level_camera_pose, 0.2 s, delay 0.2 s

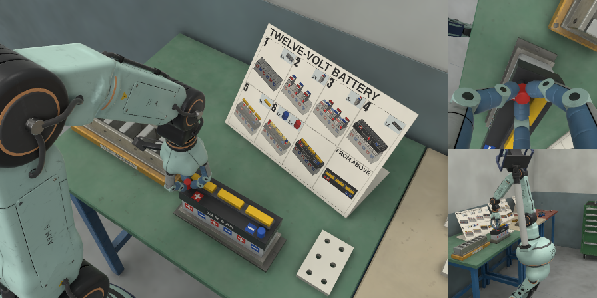R -75 790 493, 1 100 0, 66 -1 75, 10, tips 0 -13 145, 11 6 145, -12 6 146. Base. Camera 938, 0 80 59, 100 -1 0
R481698373501600500566499575010t500500500i500500500m500500500 B500500500

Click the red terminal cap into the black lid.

R481700373501600500566499575000t499515492i481491489m520488487
